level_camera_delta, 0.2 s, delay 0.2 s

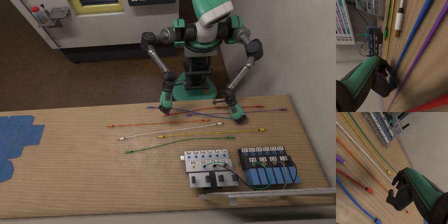R -63 890 463, -34 94 -3, 11 1 -99, 5, tips 18 33 107, 18 62 108, 6 43 75, -10 40 66, -22 39 59. L 443 1000 439, 68 73 -3, 4 1 100, 0, tips 18 -38 108, 19 -55 109, 6 -44 74, -10 -40 66, -21 -39 60. Base. Camera 1003, -4 89 45, 100 5 0

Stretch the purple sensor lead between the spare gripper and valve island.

R500500499500500500501t500500500i500500500m500500500r500500500l500500500 L500487503501500500501t503478483i505522483m500500497r500500497l501500497 B500500500
